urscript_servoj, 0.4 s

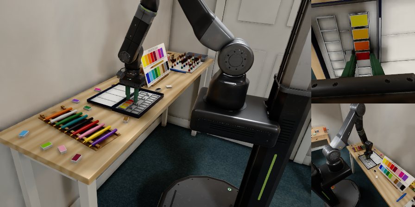R joints -3 53 104 1 23 -80, 470 -42 25, 0 0 -100, 99 -14 0, 31. Torso joints 480. Base. Camera 98 857 497, 24 -86 -45, -95 -31 7
servoj([-0.0535, 0.9203, 1.8190, 0.0112, 0.4020, -1.3886])
rq_move(184)
set_torso([0.480])
set_base([0.000, 0.000, 0.0000])

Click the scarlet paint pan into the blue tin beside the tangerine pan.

servoj([-0.0553, 0.9173, 1.8174, 0.0020, 0.4078, -1.3781])
rq_move(149)
set_base([0.000, 0.000, -0.0001])
